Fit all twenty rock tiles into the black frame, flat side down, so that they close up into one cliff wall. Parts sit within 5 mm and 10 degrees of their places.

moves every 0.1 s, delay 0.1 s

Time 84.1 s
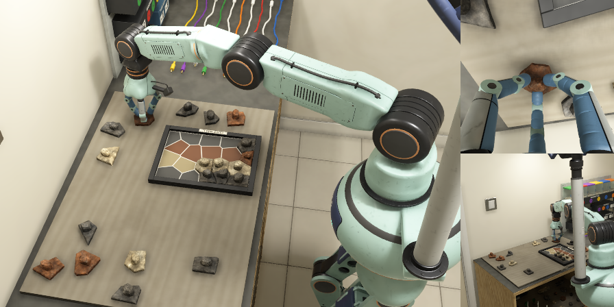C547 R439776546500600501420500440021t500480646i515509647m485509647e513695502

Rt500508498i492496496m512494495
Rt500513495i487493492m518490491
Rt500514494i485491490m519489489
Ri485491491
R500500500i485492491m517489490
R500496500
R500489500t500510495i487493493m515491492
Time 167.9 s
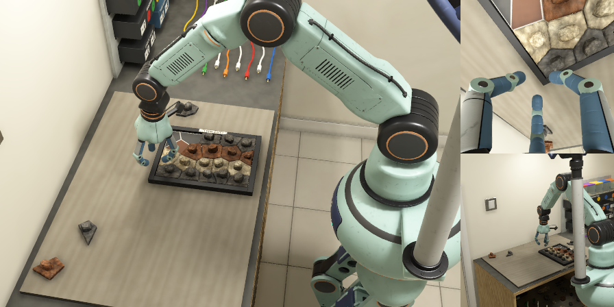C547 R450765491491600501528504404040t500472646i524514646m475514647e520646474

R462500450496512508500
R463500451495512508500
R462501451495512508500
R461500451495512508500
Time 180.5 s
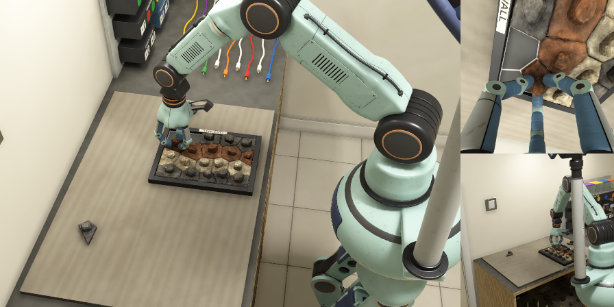C547 R465774516498600501470500404018t500486647i516509646m483510646e522650488

Rt500497500i502501500m498501500
Rt500495500i504502500m496502500
R500497500t500485500i510506500m490506500
R500491500t500482500i513507500m489506500
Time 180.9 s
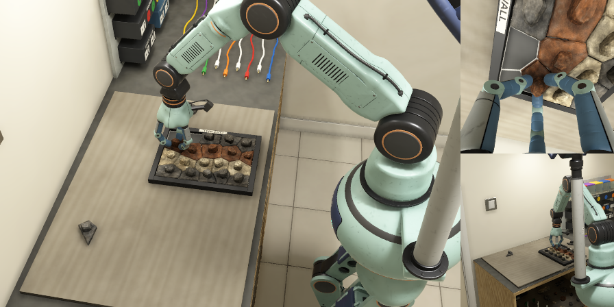C547 R465774516498600501470500404023t500483646i518510646m481511647e522650488

R500482501t500488500i508504500m495503500
R501477503500502500500t500497500i502501500
R502482513500510499500
R503490525500518499500
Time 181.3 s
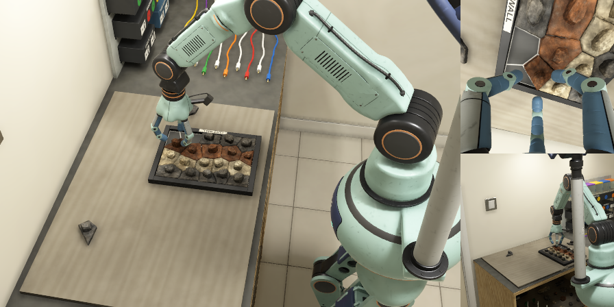C547 R465768517497600501469500405047t500468647i528516646m473516647e524646487

R505496541499529500500
R507499552499538500500
R508500557499542499500
R508501558500542499500
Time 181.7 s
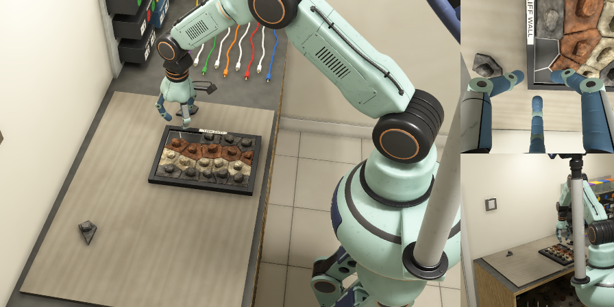C547 R468765533498600501434500425045t500470647i526515646m474515646e526648495

R507502547500534499500
R505503533500524499500
R502507517501513500500
R501510507501505500500
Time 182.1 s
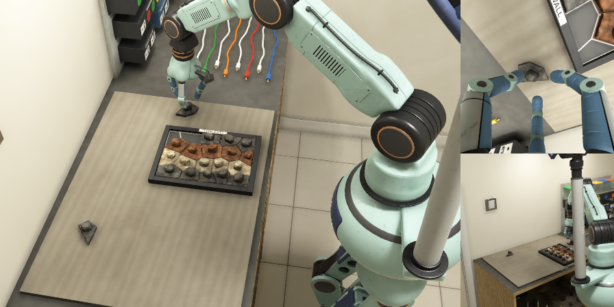C547 R471766553500600500406500467045t500470647i526515646m474515646e527657506

R500509501
R499506500
hold
hold
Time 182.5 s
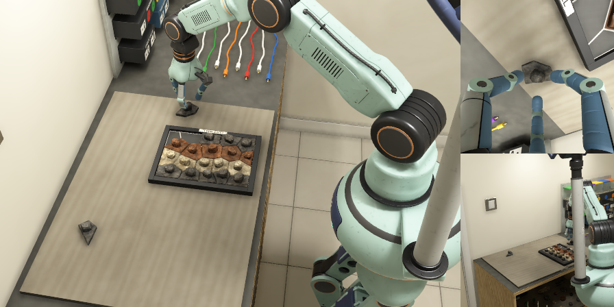C547 R471769555501600500404501472045t500470647i526515646m474515646e527660507

hold
R501504499500500501500t500505500i497498501m504497500
R501509499
R501514499t500505500i496498500
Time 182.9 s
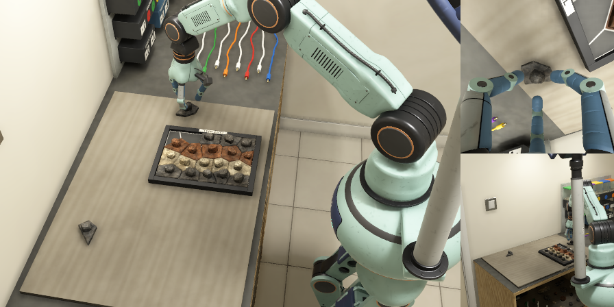C547 R471770555500600500404500471043t500470647i526515646m474515646e527660507

R500516499t500505500i495497500m504498500
R500512500t500505500i495497500m504498500
R500506500t500505500i495497500m504498500
Rt500505500i495497500m504498500
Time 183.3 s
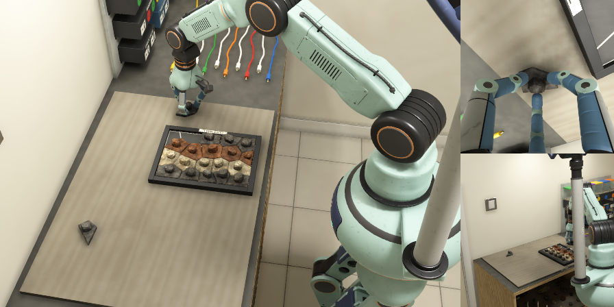C547 R471776554500600500404500471031t500477647i521512647m479512647e526663508

Rt500505500i495497500m504498500
Rt500505500i495497500m504498500
Rt500505500i495497500m504498500
Rt500500499i495497500m500499500
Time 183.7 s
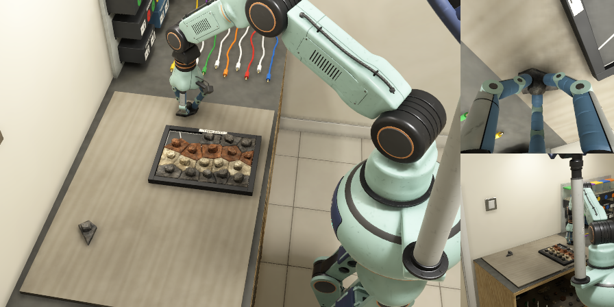C547 R471776554500600500404500471021t500482647i516509647m483510647e526663508

R500501500t500502499i498499499m502498499
Rt500507497i492496496m508495496
Rt500513495i487493492m515492492
Rt500515493i484491490m518490490
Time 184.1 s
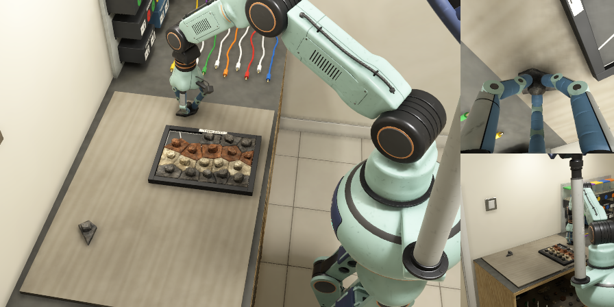C547 R471776554500600500404500471017t500484647i513507647m484509647e526663508

hold
R499499500t500512494
R499495500
R500489500i485493491m517489490
R501478500
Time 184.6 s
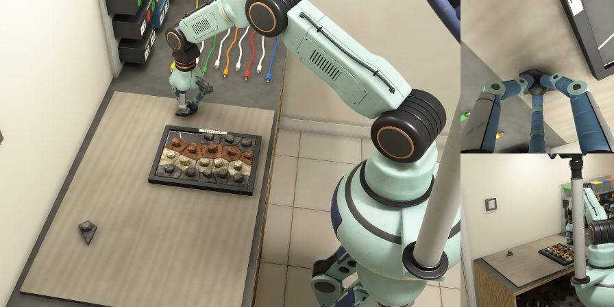C547 R471776554500600500404500471015t500485646i513506646m484510646e526663508

R500469499500502500500
R500473494500507500500
R501483486500514500500
R503493474500527500500i485494492
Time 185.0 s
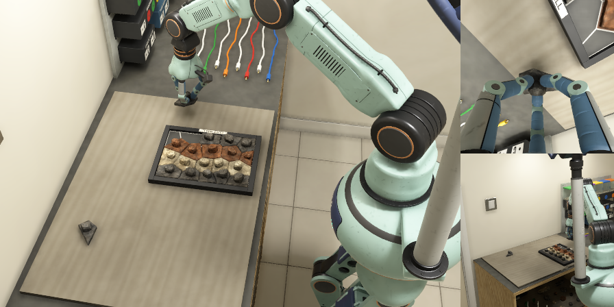C547 R471765553499600501403500476015t500485646i513506646m484510646e528656505

R504497465500538500500
R505499458500545500500
R505500457500547500500
R504500460500543500500i484495492m517488490
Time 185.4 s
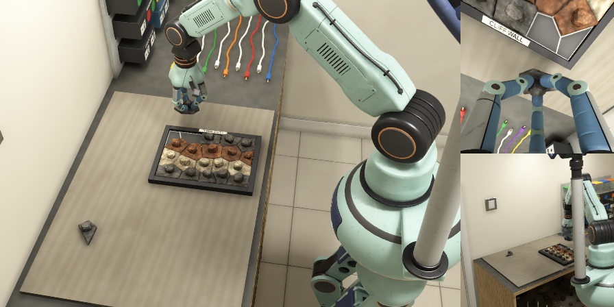C547 R473763539499600501404499527015t500485646i513506646m484510646e529647498

R503500467500536500500
R502502478500525500500
R502505489500513500500
R501511496
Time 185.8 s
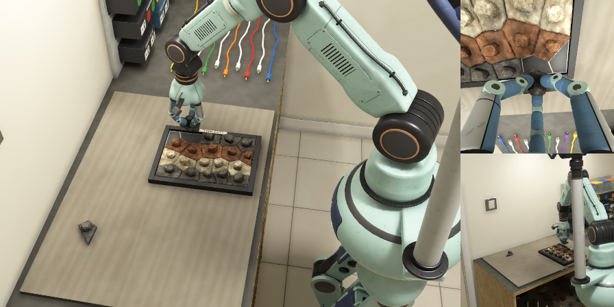C547 R474764525500600502431498572015t500485646i512507646m484509646e529642490

R500515500499501500500
R500514500
R500509500
hold
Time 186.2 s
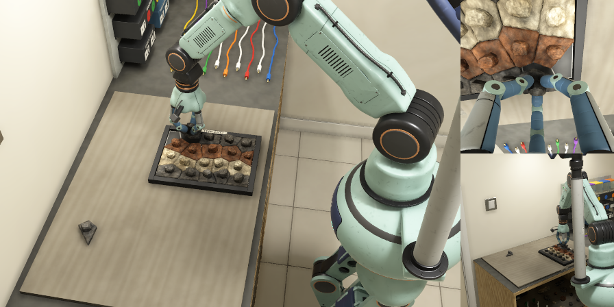C547 R474769524500600501434499575015t500485646i512507646m484509646e527645491

R500501500
hold
Ri484496492m517489490
hold
R499501500501498498500
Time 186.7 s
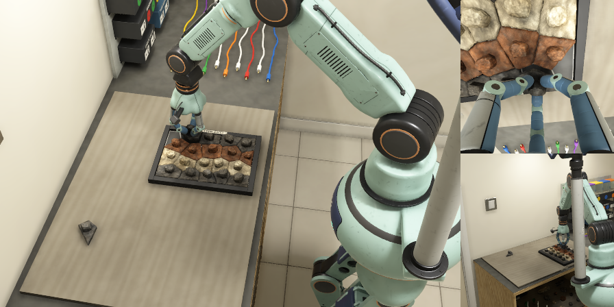C547 R474770524500600501434499575015t500485646i512507646m484509646e527645491

R498503499502497496500
R498505499
R500505499
R500505500
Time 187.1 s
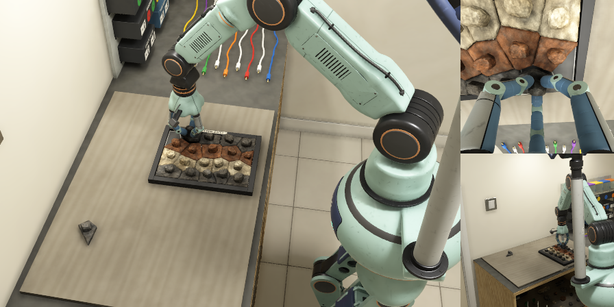C547 R474771524503600503432500573015t500486646i512507646m483509646e525647491

R500505500
R501504500
R501503500
R501503500
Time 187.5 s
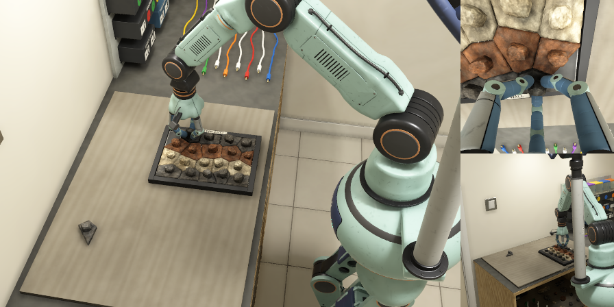C547 R474774524503600503432500573015t500486646i512507646m483509646e524648491

Rt499511495i485495493m518490490
R500501500
hold
hold
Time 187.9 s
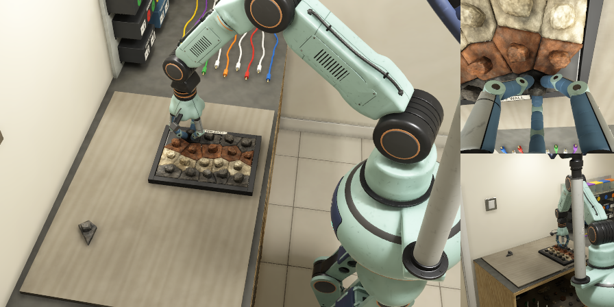C547 R474774524503600503432500573015t500486646i512507646m483509647e524649491

R500501500t500506498i492498497m510494496
Rt500500499i499500500m501500500
Rt500498500i502501500m498501500
Rt500496500i504502500m497502500
R500497500t500489500i510506500m491505499
R500491500t500483500i515509500m488507499
R500482499t500488500i512507500m492505499
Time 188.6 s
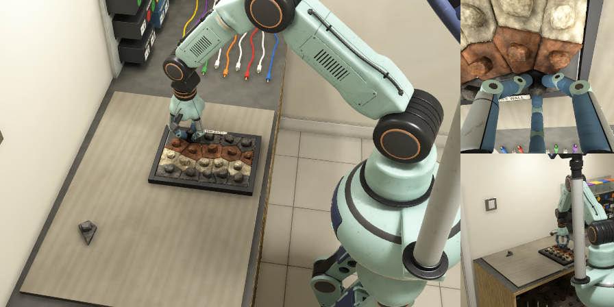C547 R474774524503600503432500573024t500481646i516509646m480512647e524648491

R498477497500501500500t500495500i506503500m498502500
R491482488500505500500
R483491477500509500500
R473497465500513500500m501499500
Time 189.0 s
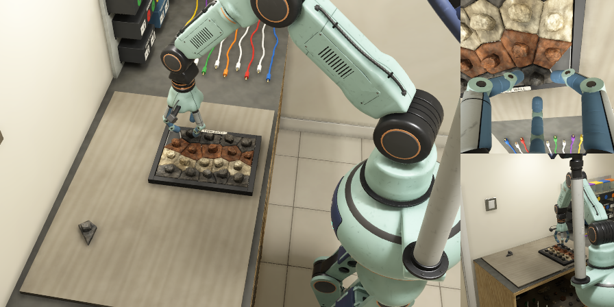C547 R473766521503600503434500576046t500469646i527515646m473516646e526644489

R466499456500517501500
R462500450500520501500
R462500449500520501500
R462500449500520501500
